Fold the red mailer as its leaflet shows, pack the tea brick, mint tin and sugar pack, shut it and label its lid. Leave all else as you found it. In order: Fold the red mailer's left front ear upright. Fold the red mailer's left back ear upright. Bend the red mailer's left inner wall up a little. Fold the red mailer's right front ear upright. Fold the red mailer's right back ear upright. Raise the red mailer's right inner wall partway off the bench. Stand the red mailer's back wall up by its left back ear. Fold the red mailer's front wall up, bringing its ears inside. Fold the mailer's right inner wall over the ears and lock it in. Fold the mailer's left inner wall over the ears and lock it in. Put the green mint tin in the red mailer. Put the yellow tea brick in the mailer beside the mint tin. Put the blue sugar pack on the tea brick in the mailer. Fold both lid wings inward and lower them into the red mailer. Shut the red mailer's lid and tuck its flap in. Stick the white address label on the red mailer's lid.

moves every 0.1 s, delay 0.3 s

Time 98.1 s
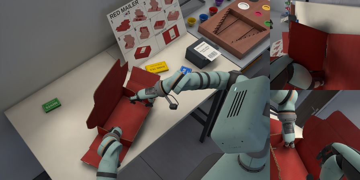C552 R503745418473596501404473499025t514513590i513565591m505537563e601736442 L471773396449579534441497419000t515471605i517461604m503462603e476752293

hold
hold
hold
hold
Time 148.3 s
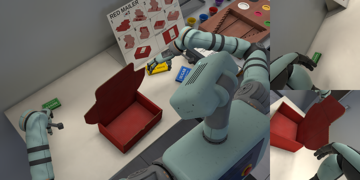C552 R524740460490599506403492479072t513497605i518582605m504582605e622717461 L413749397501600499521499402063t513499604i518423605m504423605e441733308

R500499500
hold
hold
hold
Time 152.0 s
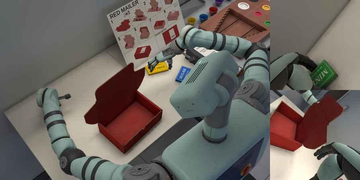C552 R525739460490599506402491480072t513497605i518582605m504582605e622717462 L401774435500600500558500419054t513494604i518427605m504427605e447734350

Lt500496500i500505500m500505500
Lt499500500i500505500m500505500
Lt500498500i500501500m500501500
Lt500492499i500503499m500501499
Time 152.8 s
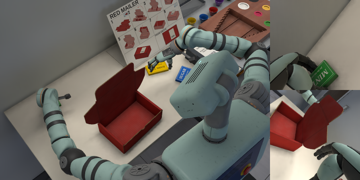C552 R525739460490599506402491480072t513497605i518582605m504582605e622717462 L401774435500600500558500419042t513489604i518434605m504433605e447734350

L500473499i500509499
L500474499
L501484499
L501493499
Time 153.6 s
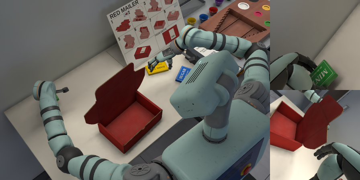C552 R525739460490599506402491480072t513497605i518582605m504582605e622717462 L401763435501600500558500419041t513487604i518434605m504434605e445730349

L501498498
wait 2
L501485498
L502471496
L506466485
L511468472
L514480461
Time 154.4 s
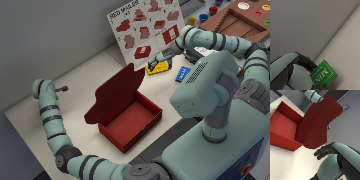C552 R525739460490599506402491480072t513497605i518582605m504582605e622717462 L401758435500600500558500419041t513487604i518434605m504434605e444729349

L517492455
L518497452
L518499453
L516499459
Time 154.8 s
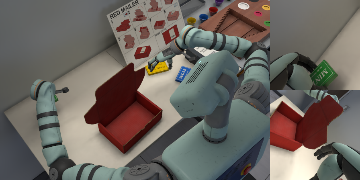C552 R525739460490599506402491480072t513497605i518582605m504582605e622717462 L407748422500600501558501419041t513488604i518434605m504434605e441730339

L513499468
L508499482
L503499494
hold
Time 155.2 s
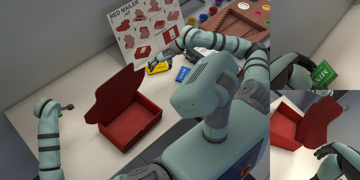C552 R525739460490599506402491480072t513497605i518582605m504582605e622717462 L414748404500600501558501419041t513488604i518434605m504434605e439734319

L501499499499500500500
hold
hold
B499500501
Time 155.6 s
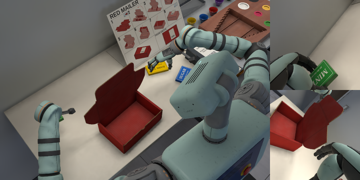C552 R525739460490599506402491480072t513497605i518582605m504582605e621717462 L415748401500600500558500419041t513488604i518434605m504434605e439734315

B491498506
B477496515
B463493524
B454491530
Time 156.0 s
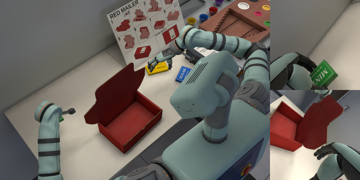C552 R524739460490599506403491479072t513497605i518582605m504582605e621717462 L415748400500600499558499419041t513488604i518434605m504434605e439734315

B451490532
B455491530
B466493523
B481496513
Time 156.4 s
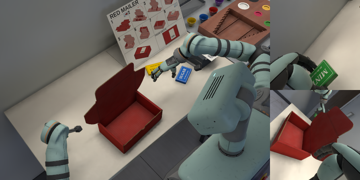C552 R529739445489599506404491472072t513497605i518582605m504582605e625717456 L425747377500600500564500423041t513488604i518434605m504434605e452734296

hold
hold
hold
hold
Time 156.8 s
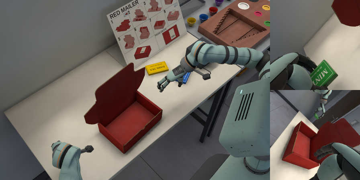C552 R534739434489599505406491466072t513497605i518582605m504582605e628718450 L434747360500600500569500427041t513488604i518434605m504434605e468734280

hold
hold
hold
hold
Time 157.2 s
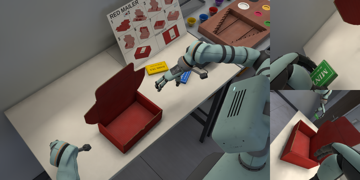C552 R532739435489599505406491466072t513497605i518582605m504582605e628717450 L432748362500600500569499427041t513488604i518434605m504434605e468734280

hold
hold
L514497502500506500500
L527497505500513500500
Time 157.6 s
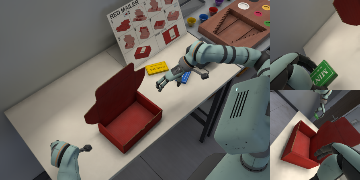C552 R533739435489599505406491466072t513497605i518582605m504582605e628717450 L433748361500600500569499427041t513488604i518434605m504434605e468734280

L533498508500516500500
L534499510500517500500
L534498513500518500500
L533498515501518499500e502506513
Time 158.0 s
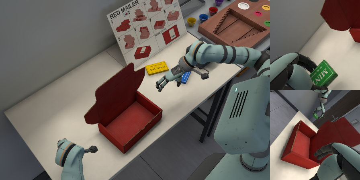C552 R533739435489599505406491466072t513497605i518582605m504582605e628717450 L440748363500600499559499419041t513488604i518434605m504434605e468735279

L532498517501518499500e502507516
L531499518500518500500e501505519
L530498521500518500500e501504523
L528498523500518499500e502504526
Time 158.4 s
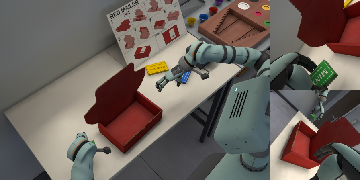C552 R533739435489599505406491466072t513497605i518582605m504582605e628717450 L454748370500600500535500406041t513488604i518434605m504434605e469737282

L527499525500518499500
L526499526501517500500
L526499526501517500500
L526499526500518500500
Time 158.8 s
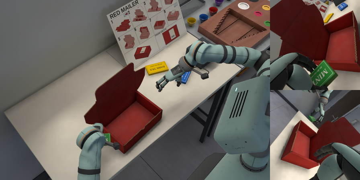C552 R533739435489599505406491466072t513497605i518582605m504582605e628717450 L467748380500600499508499400041t513488604i518434605m504434605e469738291

L525498526500518500500e509500533
L525498526501518500500
L526499526501518500500
L526500526501517500500
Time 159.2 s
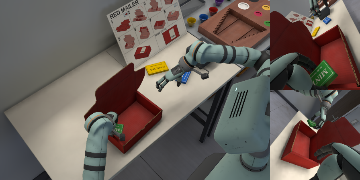C552 R533739435489599505406491466072t513497605i518582605m504582605e628717450 L478748393500600499480499402041t513488604i518434605m504434605e470738304

L525499526501517500500t500487499i500508499
L525499526500517500500
L526503526500517500500e519496533
L524510524501517500500
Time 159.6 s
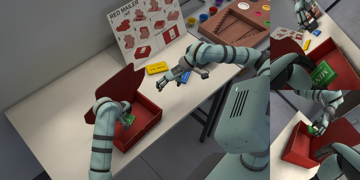C552 R533739435489599505406491466072t513497605i518582605m504582605e628717450 L489749405500600500455500411041t513488604i518434605m504434605e474737319

L516526515501511500500
L507540506501505500500
L501540500
L500533498
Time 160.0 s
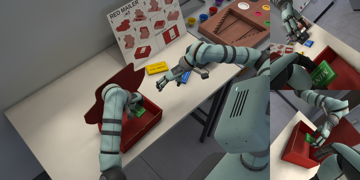C552 R533739435489599505406491466072t513497605i518582605m504582605e628717450 L499753417500600500433500425041t513488605i518434605m504434605e482735333

L500524498
L500515498t500490498i500506499m500504499
L500507498t500497500i500502500m500501500
Lt500501500i500499500m500499500
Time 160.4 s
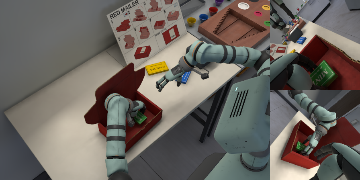C552 R533739435489599505406491466072t513497605i518582605m504582605e628717450 L500770418500600500432500427041t513488605i518434605m504434605e487742332

L500498499t500501500i500498500
Lt500501500i500498500m500498500
Lt500502500i500497500m500497500
Lt500506500i500495500m500494500
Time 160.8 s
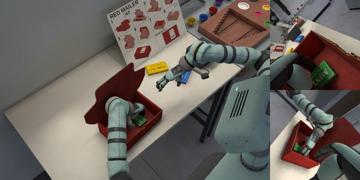C552 R533739435489599505406491466072t513497605i518582605m504582605e628717450 L500773418500600500432500427043t512489605i518433605m504433605e488744332

Li500494500m500494500
hold
hold
hold
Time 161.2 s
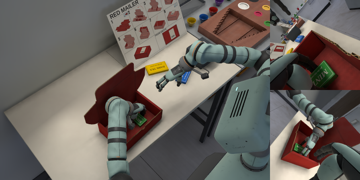C552 R533739435489599505406491466072t513497605i518582605m504582605e628717450 L500773418500600500432500427051t512493605i518429605m504429605e488744332

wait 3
R502500509500507500500t500499500i500501500m500501500 L500485498501500500500
R505503519499514500500 L500470498503500499500
R506503522499517500500 L500459498504500499500
R506503523499518499500 L499453496505500499500t500498500i500503500m500503500e490487502
